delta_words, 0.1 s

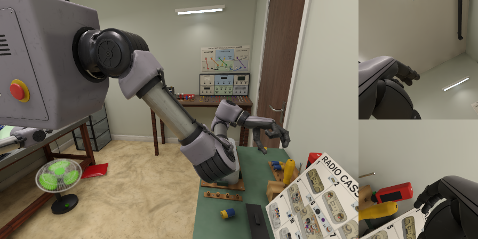R 337 343 582, 26 72 -64, 94 -34 0, 59, tips 15 10 124, 24 84 125, 5 84 125, -11 40 67, -27 37 60. L -534 209 835, 39 17 90, 0 98 -18, 96, tips 15 12 123, 26 -105 124, 5 -106 125, -16 -106 122, -40 -102 103. Base. Camera 590, -1 35 94, 100 4 0

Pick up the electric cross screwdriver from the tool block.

R away 1 tipaway 0 close 1t500500500i500500500m500500500r500500499l500500500 L away 1 tipaway 0i500500500m500500500 B473482524
